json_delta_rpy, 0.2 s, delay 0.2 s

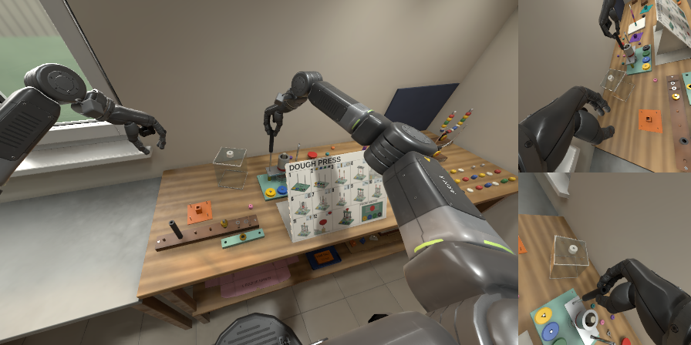R 663 -236 284, -1 2 -100, 87 50 0, 9, tips 16 34 125, 25 58 126, 6 57 125, -10 43 56, -22 41 51. L 587 176 333, 0 0 -100, -58 82 0, 27, tips 15 -26 125, 24 -68 125, 6 -68 125, -10 -40 66, -21 -39 59. Base. Head -15 42. Camera 78 -22 635, 71 -19 -68, -26 -97 0

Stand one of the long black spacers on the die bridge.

{"right": {"position": {"x": -0.4, "y": 0.4, "z": -16.0}, "grip": 0.00}}
